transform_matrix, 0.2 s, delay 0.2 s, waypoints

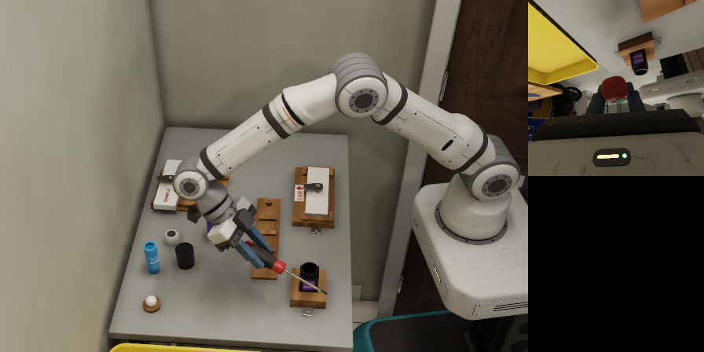R 565 91 159, -57 35 -74, -53 -85 1, 33. Camera 695 1016 1262, -11 -72 -68, -99 14 0
matrix: 0.625 -0.530 -0.573 0.565 -0.396 -0.848 0.352 0.091 -0.673 0.007 -0.740 0.159; gripper: 0.033

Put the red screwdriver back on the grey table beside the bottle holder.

matrix: 0.560 -0.330 -0.760 0.591 -0.198 -0.944 0.265 0.133 -0.805 0.002 -0.594 0.072; gripper: 0.000
